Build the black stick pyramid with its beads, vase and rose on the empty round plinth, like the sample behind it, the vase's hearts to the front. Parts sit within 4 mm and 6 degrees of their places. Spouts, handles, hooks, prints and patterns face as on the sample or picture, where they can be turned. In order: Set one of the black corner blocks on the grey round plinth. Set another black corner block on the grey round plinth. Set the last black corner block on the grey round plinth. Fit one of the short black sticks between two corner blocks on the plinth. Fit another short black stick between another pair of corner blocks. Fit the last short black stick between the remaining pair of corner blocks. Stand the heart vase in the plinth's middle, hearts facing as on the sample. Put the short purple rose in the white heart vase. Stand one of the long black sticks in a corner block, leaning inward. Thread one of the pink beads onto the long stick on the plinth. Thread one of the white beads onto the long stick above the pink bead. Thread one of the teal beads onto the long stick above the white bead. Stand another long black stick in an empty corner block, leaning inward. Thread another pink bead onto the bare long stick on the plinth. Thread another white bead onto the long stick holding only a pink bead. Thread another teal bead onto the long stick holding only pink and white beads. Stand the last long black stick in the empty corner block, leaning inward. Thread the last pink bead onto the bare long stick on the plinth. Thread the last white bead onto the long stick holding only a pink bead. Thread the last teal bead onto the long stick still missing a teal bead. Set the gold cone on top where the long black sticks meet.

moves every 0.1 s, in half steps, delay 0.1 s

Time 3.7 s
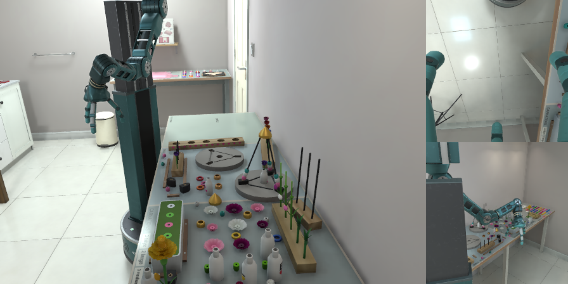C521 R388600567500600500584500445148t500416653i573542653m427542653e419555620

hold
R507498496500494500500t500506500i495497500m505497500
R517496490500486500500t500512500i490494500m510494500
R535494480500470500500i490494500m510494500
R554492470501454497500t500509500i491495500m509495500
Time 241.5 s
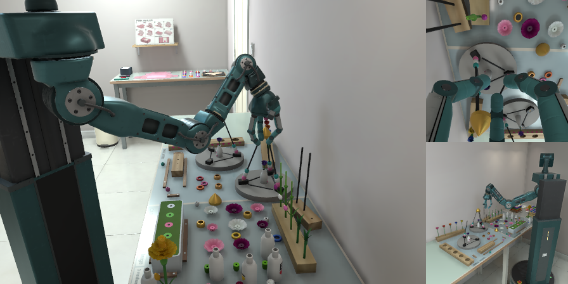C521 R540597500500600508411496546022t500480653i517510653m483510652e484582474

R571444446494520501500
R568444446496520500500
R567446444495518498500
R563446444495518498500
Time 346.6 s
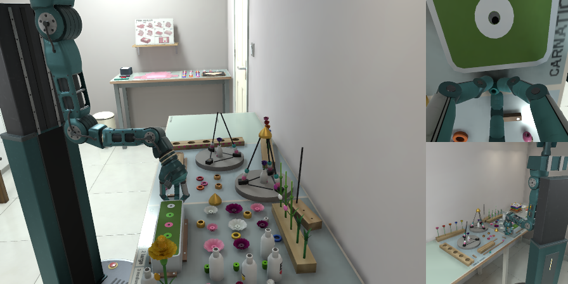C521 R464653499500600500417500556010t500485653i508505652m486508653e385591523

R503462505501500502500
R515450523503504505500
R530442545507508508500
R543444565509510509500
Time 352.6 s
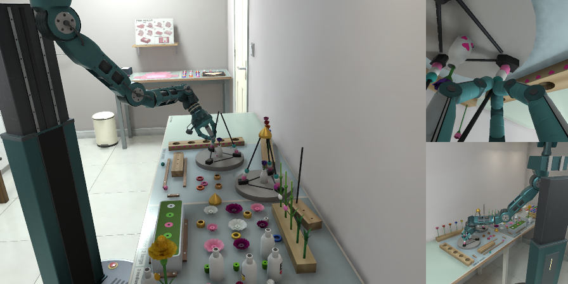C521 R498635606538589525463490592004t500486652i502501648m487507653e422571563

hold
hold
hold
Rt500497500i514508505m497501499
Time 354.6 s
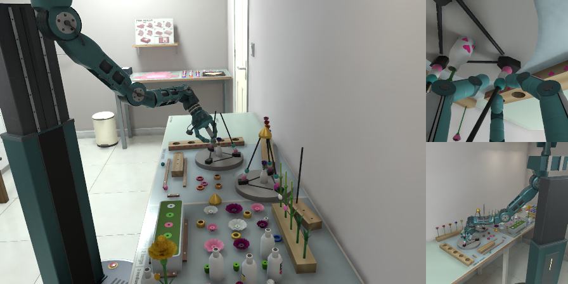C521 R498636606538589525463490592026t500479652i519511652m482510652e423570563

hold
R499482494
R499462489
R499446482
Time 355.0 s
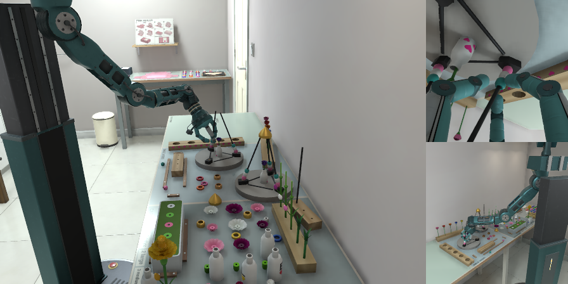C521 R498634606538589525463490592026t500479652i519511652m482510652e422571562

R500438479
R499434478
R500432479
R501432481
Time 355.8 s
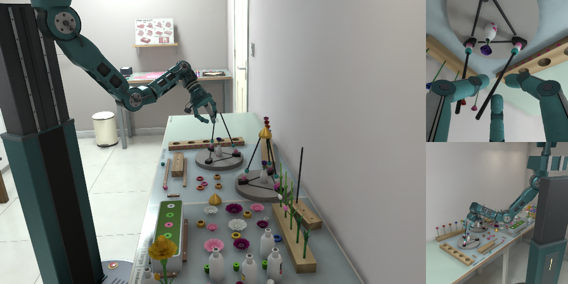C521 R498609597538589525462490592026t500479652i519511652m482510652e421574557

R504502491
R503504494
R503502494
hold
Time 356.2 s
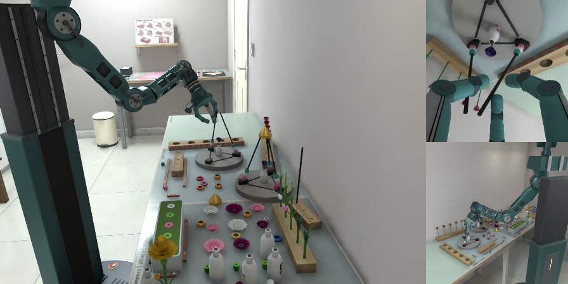C521 R498609595538589525462490592026t500479652i519511652m482510652e421575556

hold
hold
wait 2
R499502503
hold
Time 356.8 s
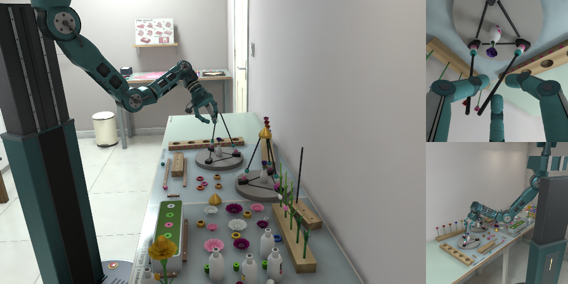C521 R499609595538589525463490592026t500479652i519511652m482510652e422575556

hold
hold
R501484497
R502468495
R505452488
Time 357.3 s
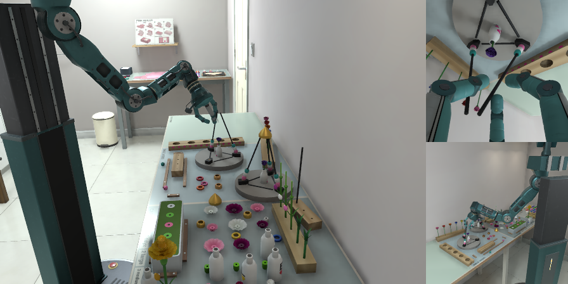C521 R499608595538589525462490592026t500479652i519511652m482510652e422574556

R503446480
R473460469
R439484456
R417498450
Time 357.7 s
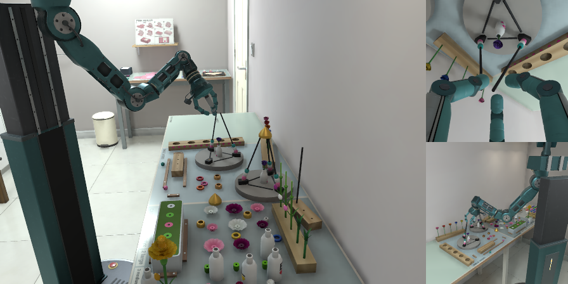C521 R497598591538589525462490592026t500479652i519511652m482510652e422574555

R416502453
R437504465
R459504477
R481502490
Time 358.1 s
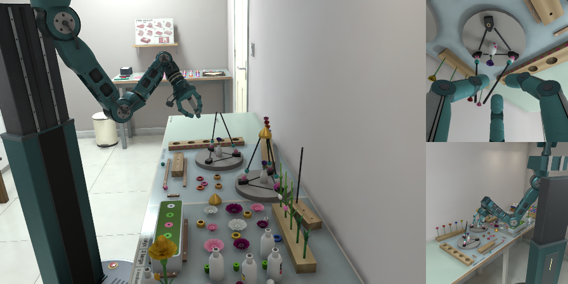C521 R481598581538589525462490592026t500479652i519511652m482510652e411583548

hold
hold
B500500499
B498500493
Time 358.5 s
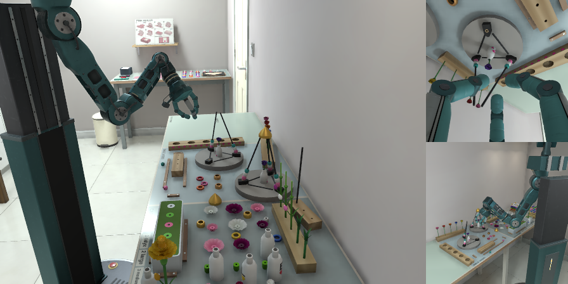C521 R478598580538589525462490592026t500479652i519511652m482510652e409584547

B496500481
R499500498 B493500465
R499500498 B490500452
B488501441
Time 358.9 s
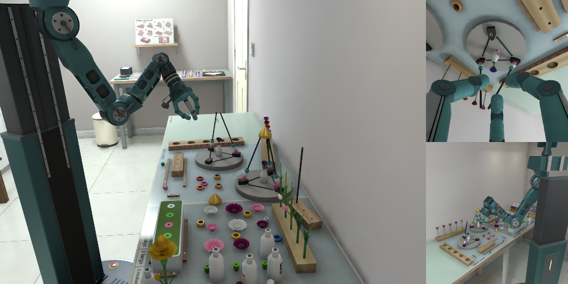C521 R479598575539589523467490594026t500479652i519511652m482510652e408584545

R499500498 B486501432
B485501426
R500500500500502500500 B484501423
R500500500 B484501423
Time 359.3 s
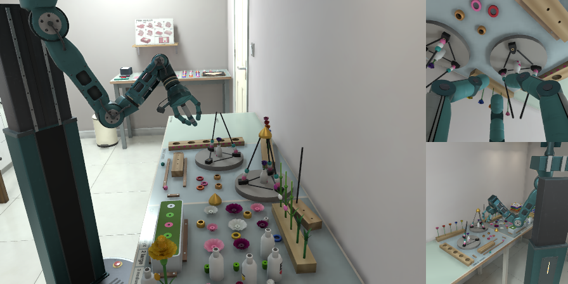C521 R480598555543589515486490598026t500479652i519511652m482510652e405584539

B484501425
B486501431
B487501438
B489501449
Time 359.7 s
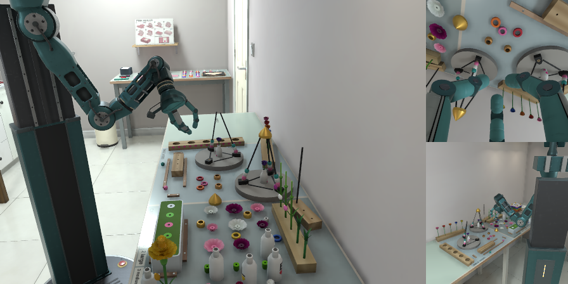C521 R476598533545589505508490599026t500479652i519511652m482510652e400584534

B492501462
R501500502 B495501477
B498500490
R503500501500498500500 B506500492
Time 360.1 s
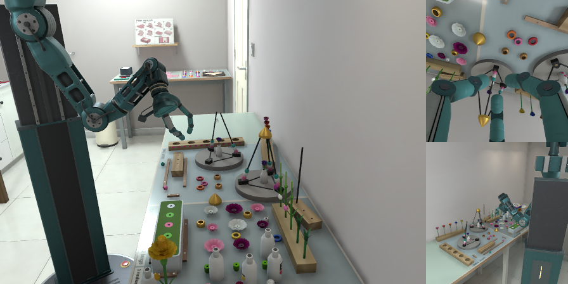C521 R472598521545589500520490597026t500479652i519511652m482510652e397584531

B517500481
R502502495500500500500 B528500466
B538499452
R503502489 B546498441
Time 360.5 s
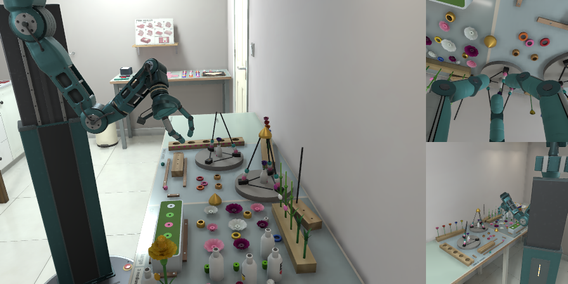C521 R474598509546589497525491596026t500479652i519511652m482510652e399584523

B551497434
B554497431
B555497430
B552497432
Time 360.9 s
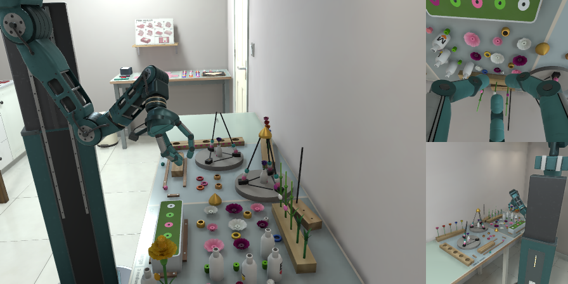C521 R475598465544589488544490589026t500479652i519511652m482510652e404584494

B547497437
B540498448
B531499461
B520499475
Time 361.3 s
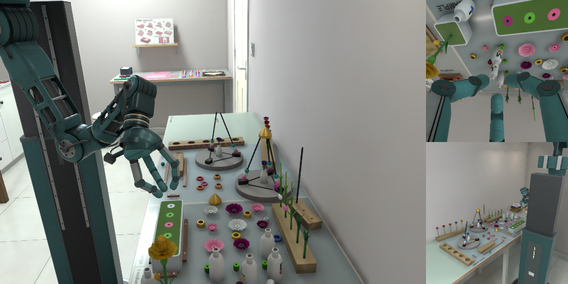C521 R466598423541589481560490579026t500479652i519511652m482510652e402584466

B509500489
R501498511 B507500505
B514500521
B526501538
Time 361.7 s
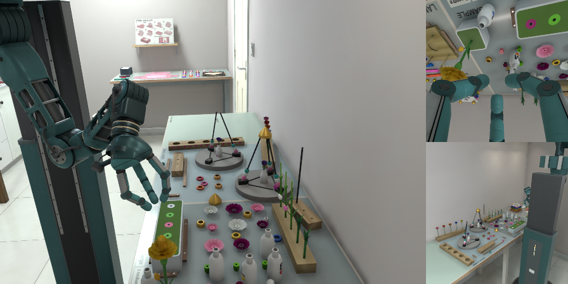C521 R464598414540589479563490577026t500479652i519511652m482510652e402584459

B536502552
R503504489 B543502562
B548503567
B549503570
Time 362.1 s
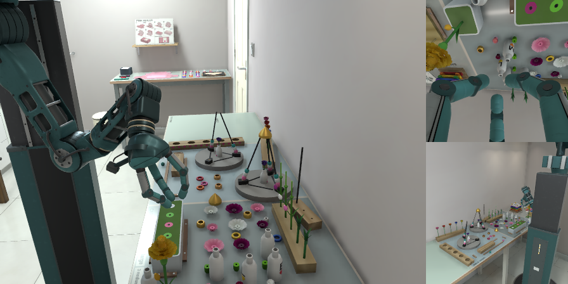C521 R476598415543589484551490585026t500479652i519511652m482510652e408584450

B548503567
B543502560
B535502550
B526501538
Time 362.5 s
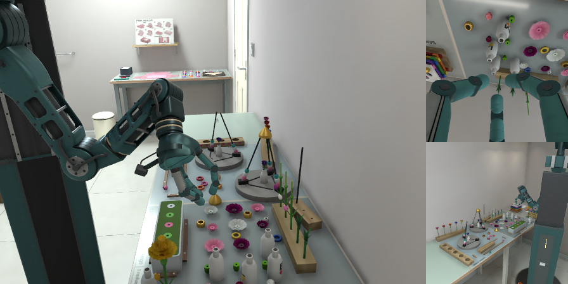C521 R493598418545589493533490594026t500479652i519511652m482510652e419584439

B515501522
R497498504 B506500508
B502500507
R497498502 B503500516
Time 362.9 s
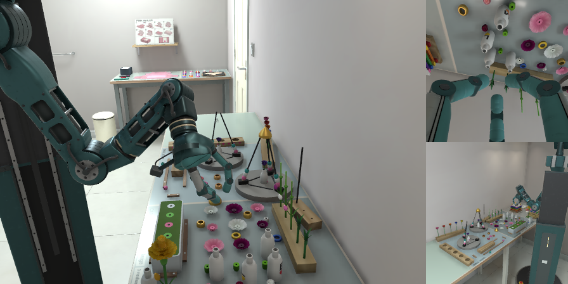C521 R499598420545589497526490596026t500479652i519511652m482510652e423584435

B507501529
R503502496 B510501539
R503502498 B513501547
B514501555
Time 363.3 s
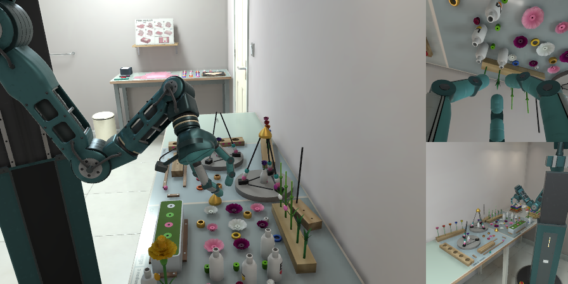C521 R502598427546589501518490598026t500479652i519511652m482510652e426584436

B516501563
B517502569
R499500503 B519502573
B519502576
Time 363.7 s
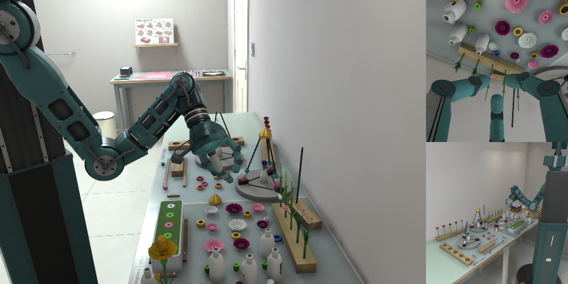C521 R508598445545589509499490600026t500479652i519511652m482510652e431584440

B520502577
B520502578
B520502576
B519502574
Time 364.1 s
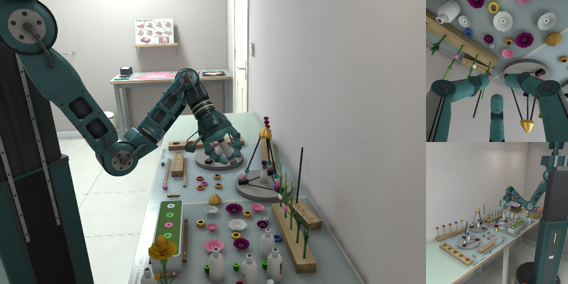C521 R510598469541589519476490597026t500479652i519511652m482510652e437584445

B518502571
B516502566
B515502560
B513501552
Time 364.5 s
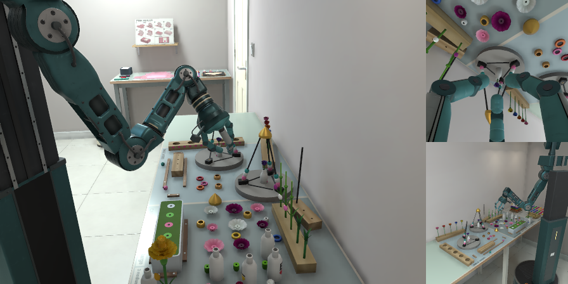C521 R508598490536589528455490589026t500479652i519511652m482510652e442584451

B511501544
B508501535
R501498497 B506501526
B504501516
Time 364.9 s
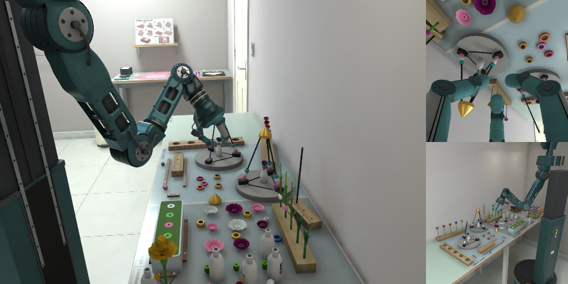C521 R504598503532589532444490582026t500479652i519511652m482510652e443584456

hold
hold
hold
R500500500
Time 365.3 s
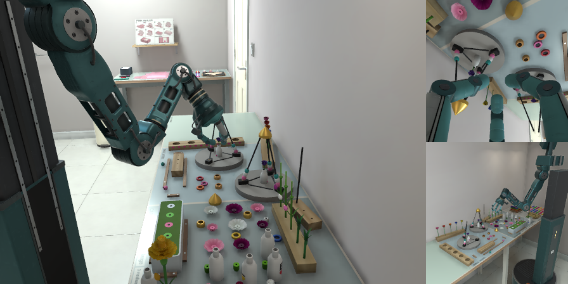C521 R503598505531589533441490580026t500479652i519511652m482510652e444584456

hold
hold
R512496498498496501500t500501500 B500500500
R527490494494490501500t500503499i497498499m503498499
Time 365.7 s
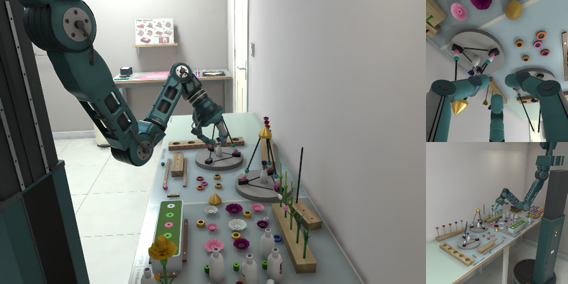C521 R503598506531589533441490580026t500479652i519511652m482510652e444584457

R550482490490482503500t500511496i487492494m513493494
R567474488487476505500t500502499i497498499m503499499
R579470485484472504500t500509496i488493494m511494494
R582470483482470505500t500495503i506503504m494503504
